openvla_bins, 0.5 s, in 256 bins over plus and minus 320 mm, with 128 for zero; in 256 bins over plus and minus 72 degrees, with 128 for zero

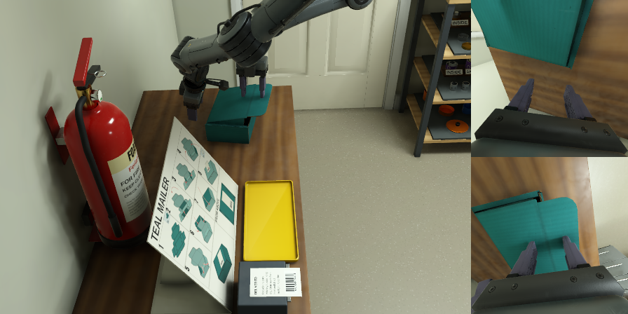R 58 -212 1629, 5 81 59, 97 9 -21, 52. L -128 -156 1590, -5 48 88, -22 85 -47, 60. Base. Camera 1025, -7 -75 -65

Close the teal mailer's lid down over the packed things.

131 140 138 131 118 141 141 138 128 158 128 135 123 216 128 128 128
